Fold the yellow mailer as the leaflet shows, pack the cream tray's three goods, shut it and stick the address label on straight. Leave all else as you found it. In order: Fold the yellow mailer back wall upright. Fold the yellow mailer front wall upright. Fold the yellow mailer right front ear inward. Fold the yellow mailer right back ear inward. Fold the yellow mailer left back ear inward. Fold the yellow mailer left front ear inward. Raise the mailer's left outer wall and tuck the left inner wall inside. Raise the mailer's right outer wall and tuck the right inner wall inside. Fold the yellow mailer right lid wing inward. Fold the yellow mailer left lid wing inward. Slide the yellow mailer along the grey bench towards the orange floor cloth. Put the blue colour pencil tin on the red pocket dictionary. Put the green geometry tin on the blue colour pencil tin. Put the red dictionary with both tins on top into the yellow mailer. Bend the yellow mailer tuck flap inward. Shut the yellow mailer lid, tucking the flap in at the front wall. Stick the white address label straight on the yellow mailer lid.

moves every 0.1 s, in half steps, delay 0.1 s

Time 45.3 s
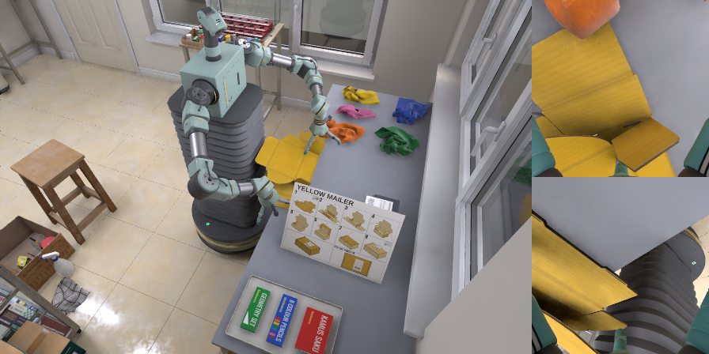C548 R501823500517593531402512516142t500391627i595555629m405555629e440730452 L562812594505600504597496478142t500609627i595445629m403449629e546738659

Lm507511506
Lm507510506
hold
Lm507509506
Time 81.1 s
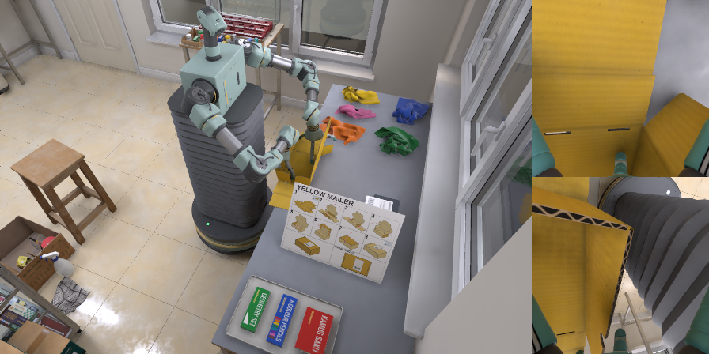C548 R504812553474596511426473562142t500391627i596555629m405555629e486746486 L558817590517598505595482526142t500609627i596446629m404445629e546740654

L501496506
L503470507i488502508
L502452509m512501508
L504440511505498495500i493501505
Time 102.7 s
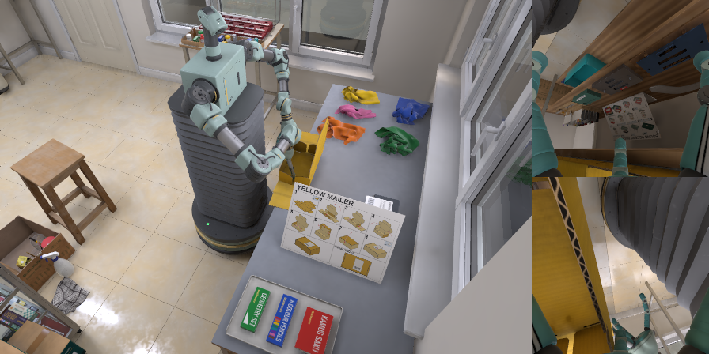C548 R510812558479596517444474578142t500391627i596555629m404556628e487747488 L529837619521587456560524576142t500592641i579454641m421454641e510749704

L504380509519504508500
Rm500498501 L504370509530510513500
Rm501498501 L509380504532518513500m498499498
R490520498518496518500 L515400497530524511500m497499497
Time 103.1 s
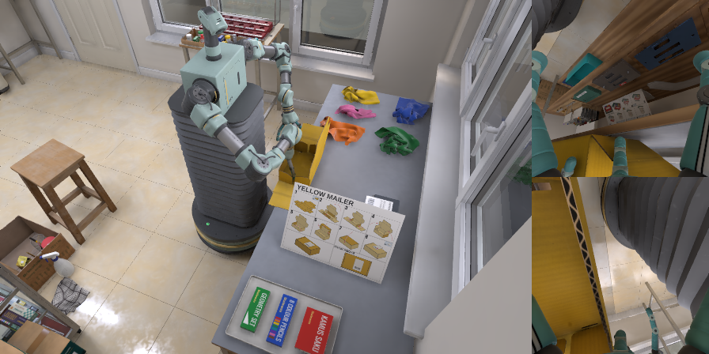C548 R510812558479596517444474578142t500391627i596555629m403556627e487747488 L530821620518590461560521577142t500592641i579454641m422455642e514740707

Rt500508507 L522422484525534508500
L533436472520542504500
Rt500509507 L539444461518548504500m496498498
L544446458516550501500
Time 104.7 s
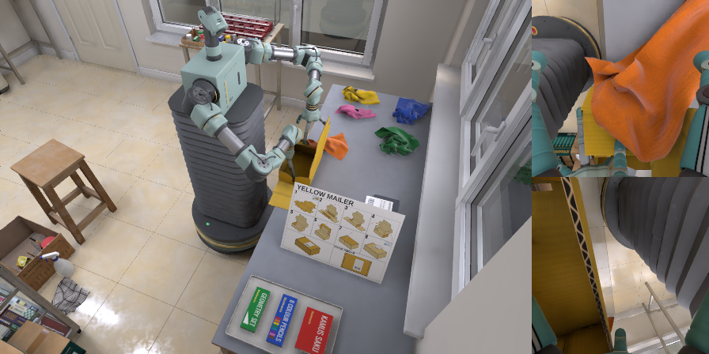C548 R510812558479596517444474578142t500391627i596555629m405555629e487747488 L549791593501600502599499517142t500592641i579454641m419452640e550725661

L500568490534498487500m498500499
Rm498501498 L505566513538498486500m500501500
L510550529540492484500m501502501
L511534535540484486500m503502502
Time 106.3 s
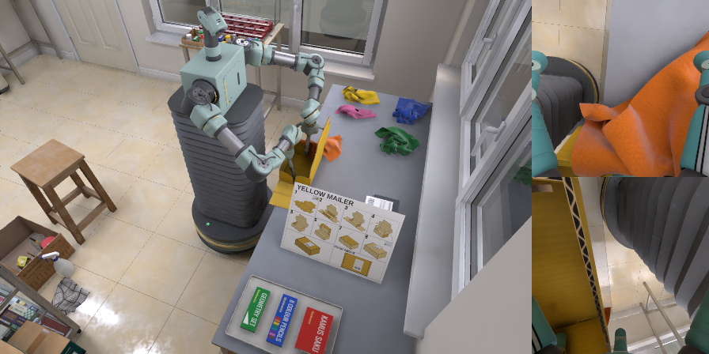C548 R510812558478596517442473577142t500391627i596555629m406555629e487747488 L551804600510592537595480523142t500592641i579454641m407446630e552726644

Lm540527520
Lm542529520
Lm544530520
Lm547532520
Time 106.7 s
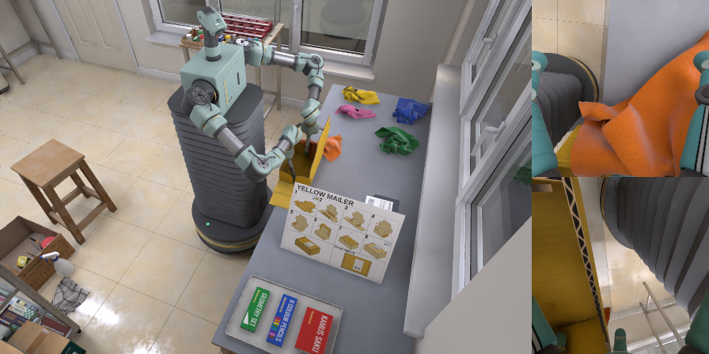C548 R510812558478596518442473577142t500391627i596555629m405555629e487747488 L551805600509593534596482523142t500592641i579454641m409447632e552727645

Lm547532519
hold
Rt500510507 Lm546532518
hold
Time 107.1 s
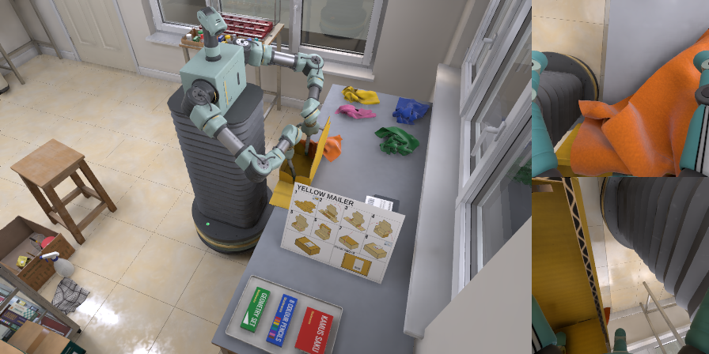C548 R510812558478596518442473577142t500391627i596555629m405555629e487747488 L551805599509594534596482523142t500592641i579454641m411448634e552727645

hold
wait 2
Lm545532517
hold
Rt500508507 Lm545532517
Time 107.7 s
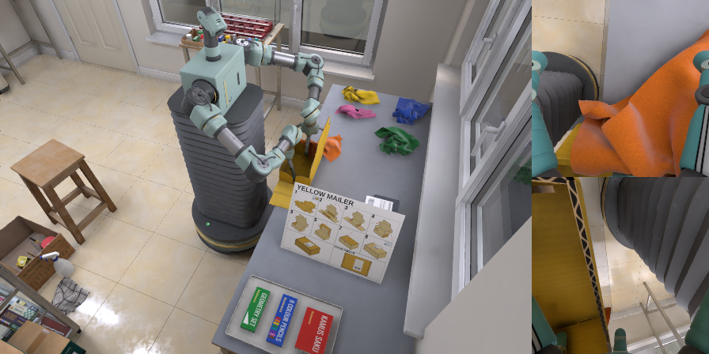C548 R510812558479596517442473577142t500392627i596555629m405555629e487747488 L551805599509594534596482523142t500592641i579454641m412448634e552727645

hold
Lm543531516
hold
Lm541529515
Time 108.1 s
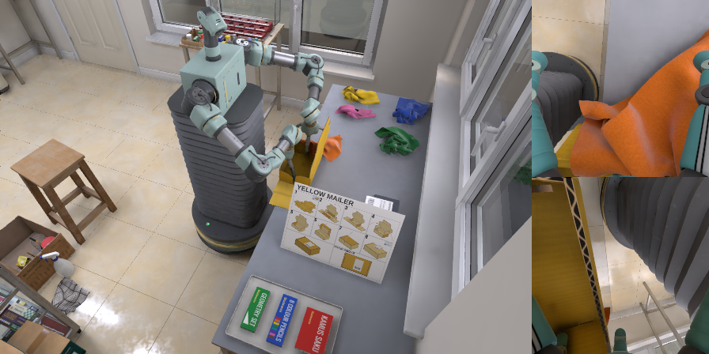C548 R510812558478596518442473577142t500391627i596555629m405555629e487747488 L551805599509594534596482523142t500592641i579454641m415451637e552727646

hold
hold
hold
hold
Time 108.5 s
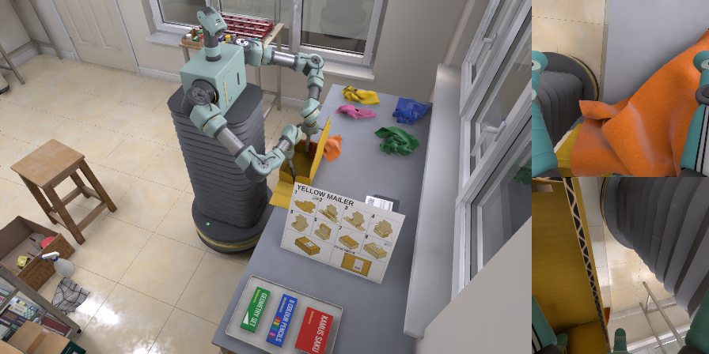C548 R510812558478596518442473577142t500391627i596555629m405555629e487747488 L551805599509594534596482523142t500592641i579454641m417453638e552727645

Lm539527514
hold
L507512514
L504506501513498497500
L501500488
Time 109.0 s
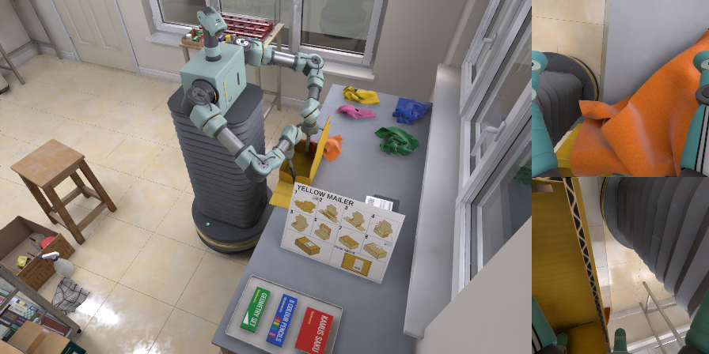C548 R510812558478596518442473577142t500391627i596555629m405555629e487747488 L551805599509593534596482523142t500592641i579454641m417453638e552727645

Rt500510508 L499496477m536525512
L498494471504502499500
L499492469496508501500m527519507
L498480471487512503500m520516505
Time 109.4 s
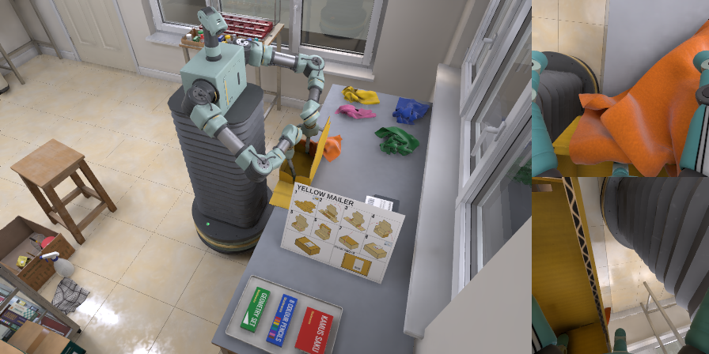C548 R510812558478596517442473577142t500391627i596555629m405555629e487747488 L550804595509593536596481523142t500592641i579454641m432461647e552726640

L497464477485512505500m514511503
L499444487485510505500m506506501
L498430498485506503500m499500499
L499422514485500503500m492495497e507456553
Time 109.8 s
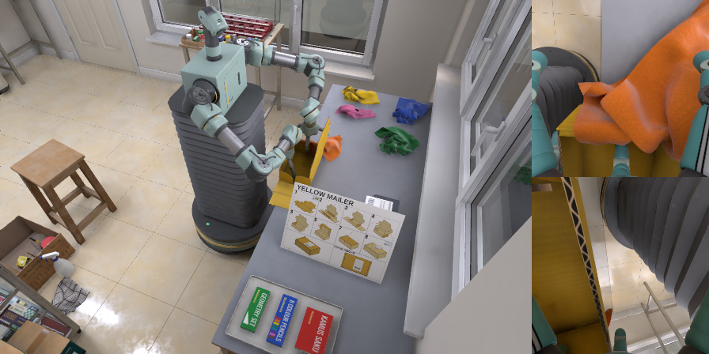C548 R510812558478596517443473577142t500390627i596555629m405555629e487747488 L550800592509595529597485518142t500592641i579454641m445471651e553724641

L496420530485494505500m487491496e504454566
L495420550482486506500m485490495e497456596
Rt500511508 L492422566478480507500m485490494e488458618
L492434566476480507500m488491494e480474620
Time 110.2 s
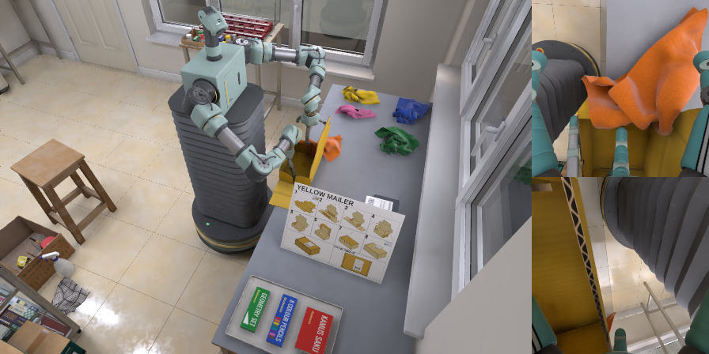C548 R510812558478596517443473577142t500390627i596555629m405555629e487747488 L549788595507598521597488521142t500592641i579454641m433464647e553717651

L493452558476482507500e475482613
L495472540483488504500m496496497e479494579
hold
hold
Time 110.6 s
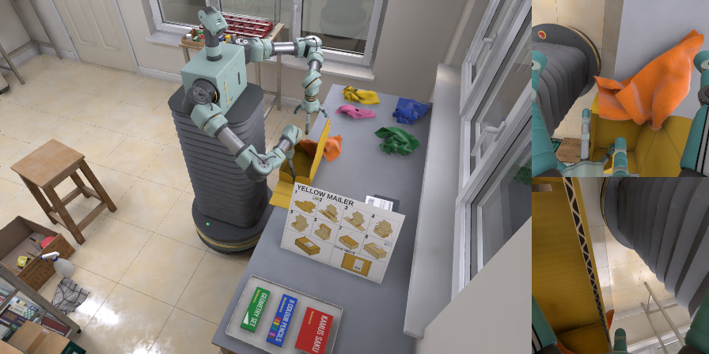C548 R510812558478596517443473578142t500391627i596555629m405555629e487747488 L548780604503600508595495531142t500592641i579454641m422455642e550713668

hold
hold
hold
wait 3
L498500498
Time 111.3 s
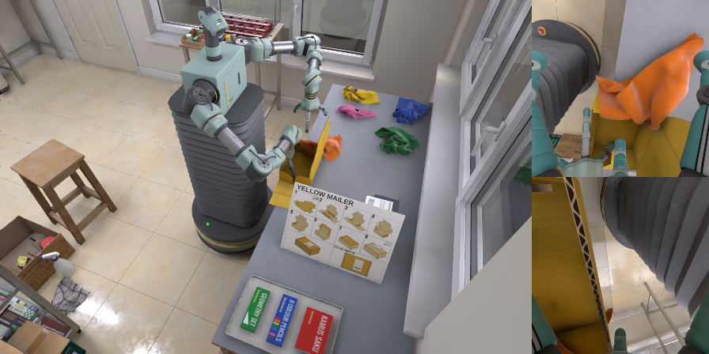C548 R510812558478596517443473577142t500391627i596555629m405555629e487747488 L548780605502600507594496533142t500592641i579454641m421454641e549713670

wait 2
L516504501498504502500t500491505i495503504m505503504
L536510504495510503500t500486506i490505506m509506506
L556516506493516503500t500487505i490506506m509506506
L566522508493518503500t500492502i490506503m510506503
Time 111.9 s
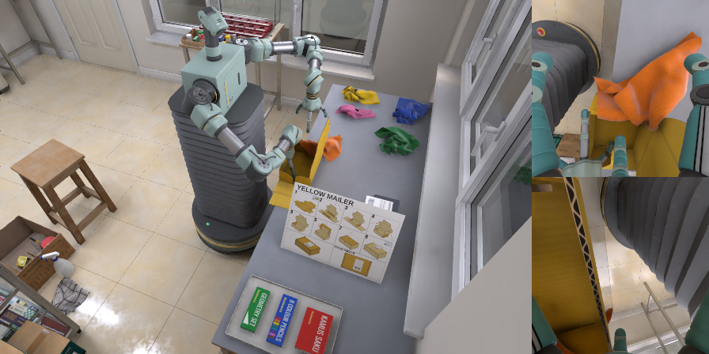C548 R510812558478596517443473577142t500391627i596555629m405555629e487747488 L551781606501600505595497530142t500582646i574457644m426457645e549714671

L570526509494518501500i491505501m509505501
L568530507494518501500t500498500i489506500m511506500
L561534501494516501500t500497500i490506500m510505500
L552538497496512501500t500491500i490506500m510506500
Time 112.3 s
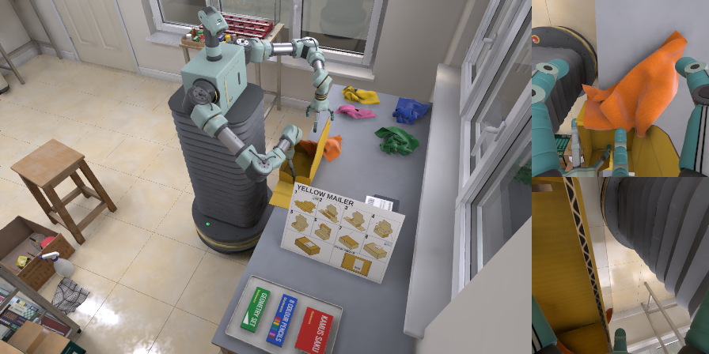C548 R510812558478596517443473578142t500391627i596555629m405555629e487747488 L561785607501600502598499521129t500576647i561465647m439465647e547718674

L543544491t500490500i490506500m510506500
L534546485498504500500t500491499i490506500m510506500
L526550483t500493499i490506500m510506500
L523550480t500492500i490506500m510506500
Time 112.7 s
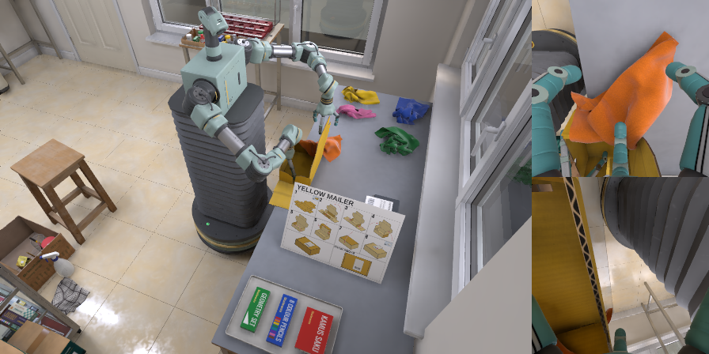C548 R510812558478596517443473578142t500391627i596555629m405555629e487747488 L568792606500600500599500516103t500565647i549472647m451472647e547723672

L520550482t500492500i496502500m504502500
L518550482t500491500i496502500m504502500
L516548485t500490500i497502500m504502500
L509546488t500490500
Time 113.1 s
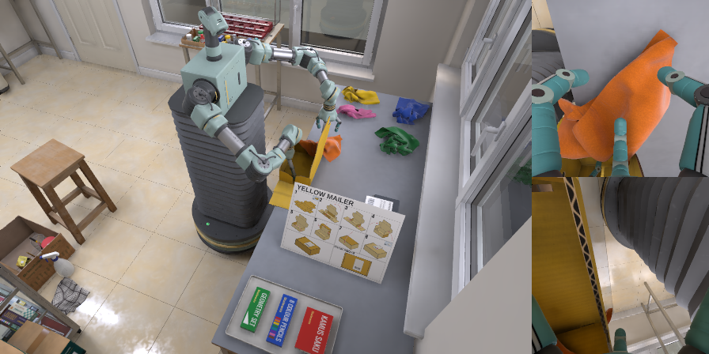C548 R510812558478596517443473577142t500391627i596555629m405555629e487747488 L572800604500600500599500516086t500555647i542475647m457475647e547728669

L506546491t500499500i495503499m505503499
L501544494t500489499i481511496m518511496
L501544494t500497500i496502500m504502500
L500540498i504498501m496498501
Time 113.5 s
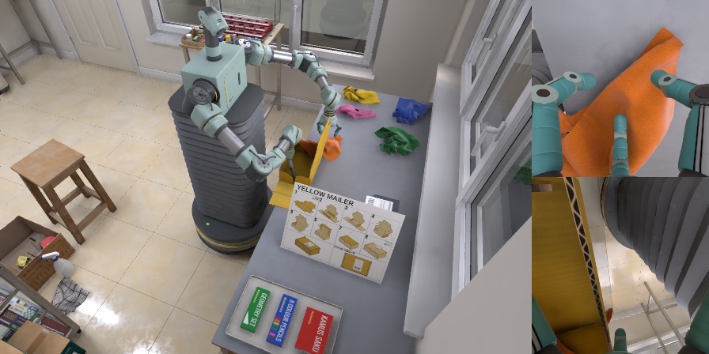C548 R510812558478596517443473577142t500391627i596555629m405555629e487747488 L573807602500600500599500516063t500545646i531482645m468482645e546733666

L498536498
L498530498
L499524496
L499520496i501499500m499499500
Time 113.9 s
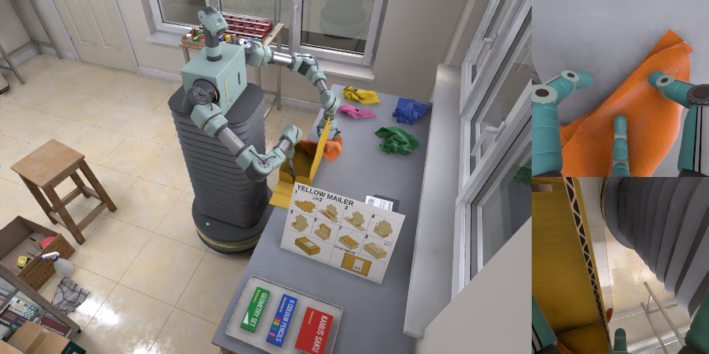C548 R510812558478596517443473577142t500391627i596555629m405555629e487747488 L573813602500600500599500516074t500545647i539478647m461478647e545737665

L500512498
hold
hold
Lt500501500m498500500
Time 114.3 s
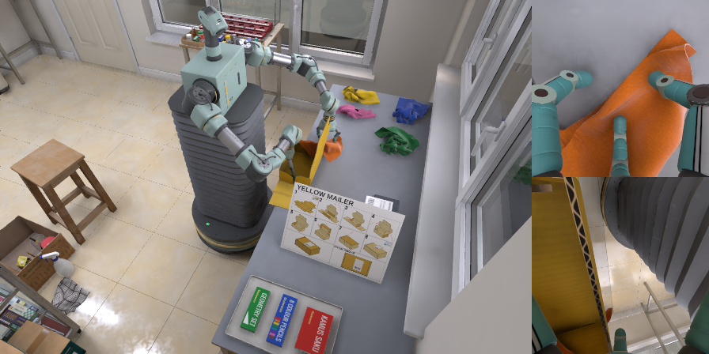C548 R510812558478596517443473577142t500391627i596555629m405555629e487747488 L573814602501600499599500516074t500545646i539477647m461477646e545738664

Rt500510508
hold
L498504500t500496500i496502500m503503500
hold
Lt500495500i496503500m504503500
Lt500495500i496503500
Li496503500m504503500
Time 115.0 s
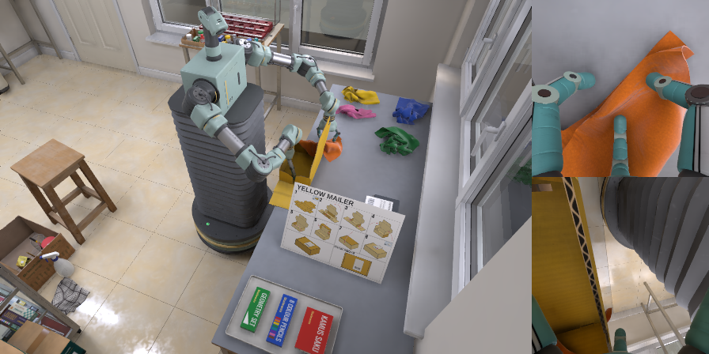C548 R510812558478596517443473577142t500391627i596555629m405555629e487747488 L573814602501600499599499516068t500542646i536479647m463478646e545738664

Rt500511508 Lt500495500i496502500
Li495502500m504503501
Lt500495500i495502500
Lt500495500i495503500m504502500
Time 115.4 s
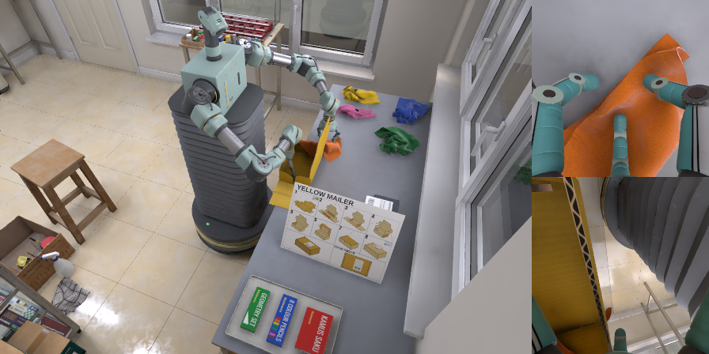C548 R510812558478596517443473577142t500391627i596555629m405555629e487747488 L573814602501600499599499516060t500538646i531482647m465480646e545738664

Lt500495500i496503500m504503500
Lt500495500i496503500m504503500
Li496503500m504503500
Lt500495500i495502500m504502500
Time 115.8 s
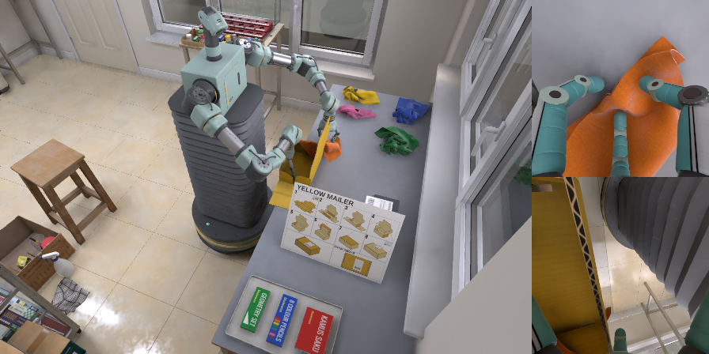C548 R510812558478596517443473577142t500391627i596555629m405555629e487747488 L573814602501600499599499516050t500533646i526485647m468482646e545738664

Li495502500m504502500
Lt500496500i495502500m504502500
Lt500496500i496503500m504502500
Lt500496500i496503500m504502500
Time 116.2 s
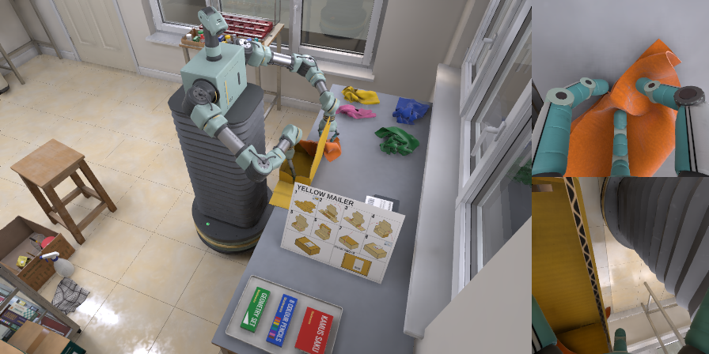C548 R510812558478596517443473577142t500391627i596555629m405555629e487747488 L573814602501600499599499516042t500529646i521488647m472483646e545738664

Lt500496500i496503500m504502500
Lt500496500i495503500m504502500
Lt500496500i495503500m504503500
Lt500496500i495503499
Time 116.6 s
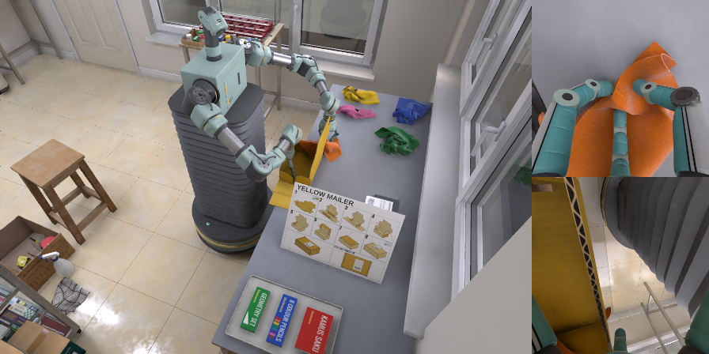C548 R510812558478596517443473577142t500391627i596555629m405555629e487747488 L573814602501600499599499516033t500525646i516491647m475485646e545738664

Lt500496500i495503499m504503500
Lt500496500i495503499
Lt500496500i496502500m504502500
L498504502t500496500i496502500m504502500
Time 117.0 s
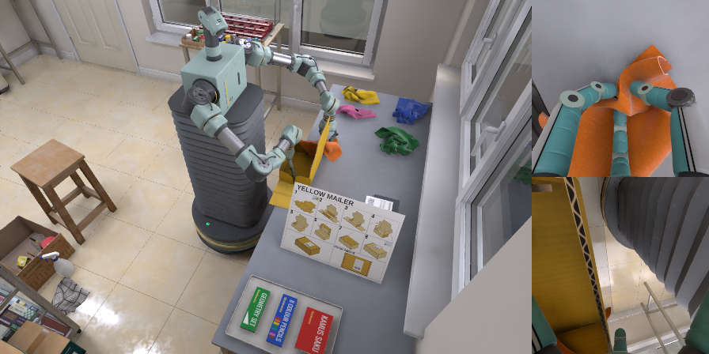C548 R510812558478596517443473577142t500391627i596555629m405555629e487747488 L573814602501600499599499516025t500521646i512494647m477487647e545738664

Lt500496500i496502500m504503500
Lt500496500i495503500m504503500
Lt500495500i495503500m505503500
Lt500495500i494503499m505503500
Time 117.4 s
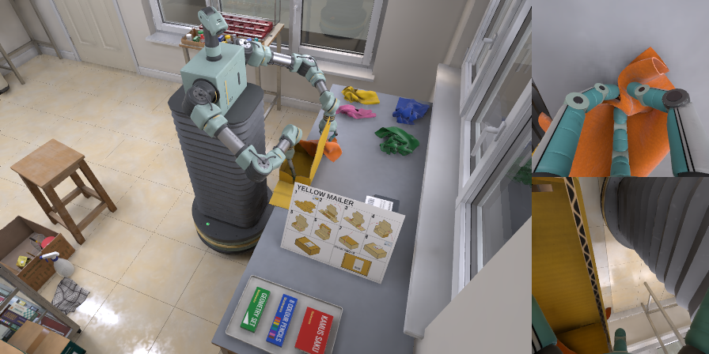C548 R510812558478596517443473577142t500391627i596555629m405555629e487747488 L573814602501600499599499516018t500517647i508495648m480488647e545738664

Lt500495500i493504499m505503500
Lt500495500i493504499m506503500
L498504502t500495500m501501499
Li496502498
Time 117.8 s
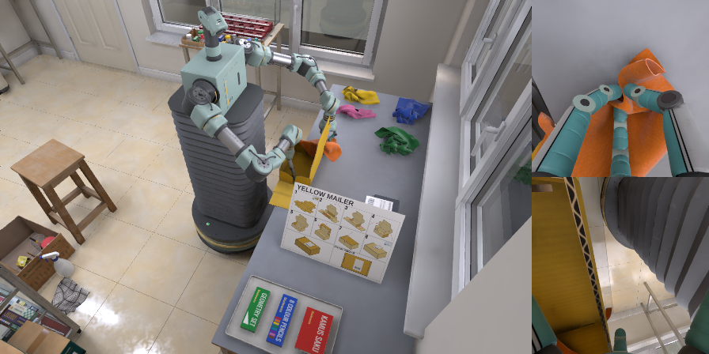C548 R510812558478596517443473577142t500391627i596555629m405555629e487747488 L573814602501600499599499516012t500513647i506497649m482489648e545738664

Lt500488494i482510488m517510492
Lt500478487i470517475m529517482
L496504499t500471480i462523462m536521472
Lm531519474
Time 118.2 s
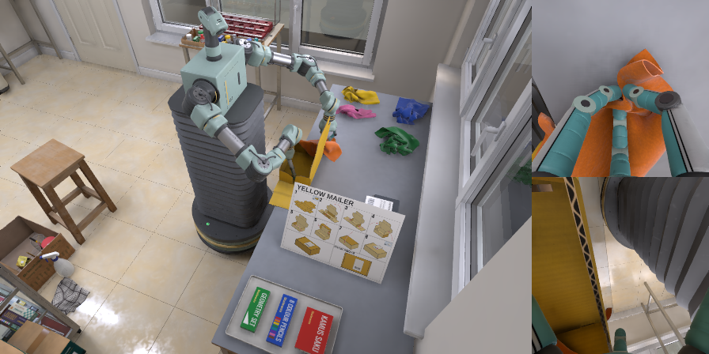C548 R510812558478596517443473577142t500391627i596555629m405555629e487747488 L573814602501600499599499516005t500512647i505496649m488492645e545738664

L498504500m530518475
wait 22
L500488502
L499478504
L501466506
L501460506
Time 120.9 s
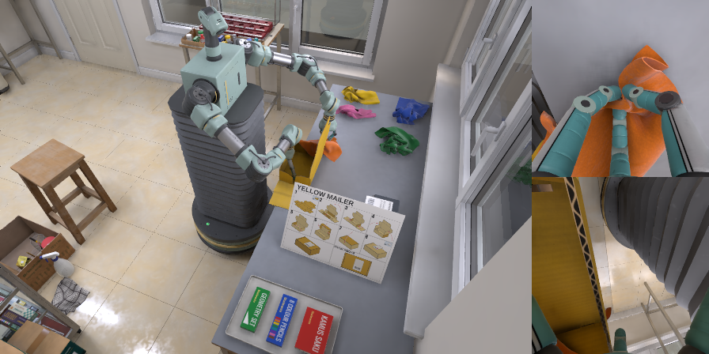C548 R510812558478596517443473578142t500391627i596555629m405555629e487747488 L573813602500600499599500516005t500511647i505496649m489493645e545737665

L502456509
L504456511
L510460521
L512470531
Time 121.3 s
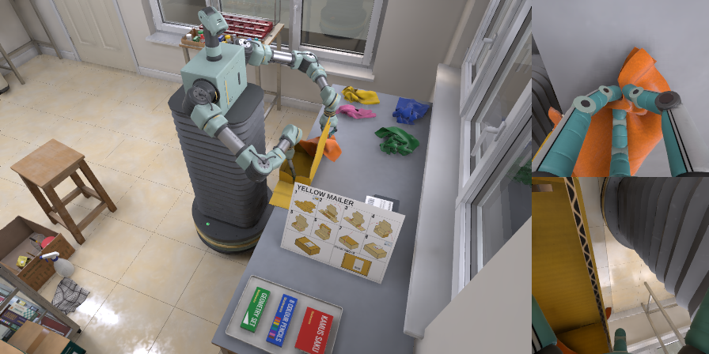C548 R510812558478596517443473577142t500391627i596555629m405555629e487747488 L573807604501600500599500516005t500511647i505496649m489493645e546733667

L516478540
L518484547
Rt500510509 L520488547
L520490549
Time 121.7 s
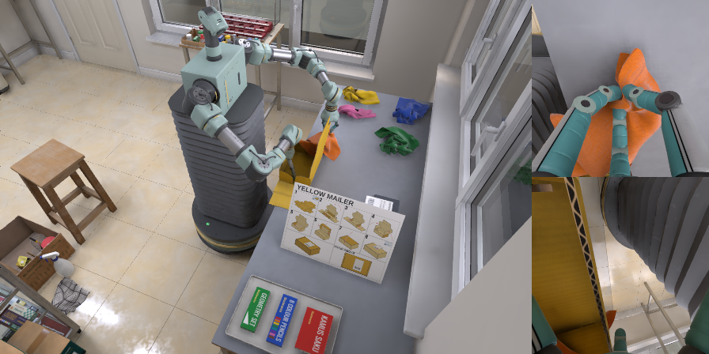C548 R510812558478596517443473577142t500391627i596555629m405555629e487747488 L575803609500600499599500516005t500511647i505496649m489492645e545731671

L520490549
L519490551502500500500
Rt500511508 L520490549
L520492549
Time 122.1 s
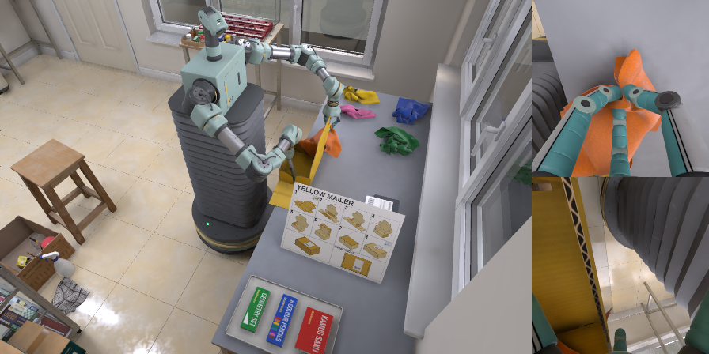C548 R510812558478596517443473577142t500390627i596555629m405555629e487747488 L578801617500600499599500516005t500511647i505496649m489492645e543729676

L516494538
hold
hold
Rt500510507
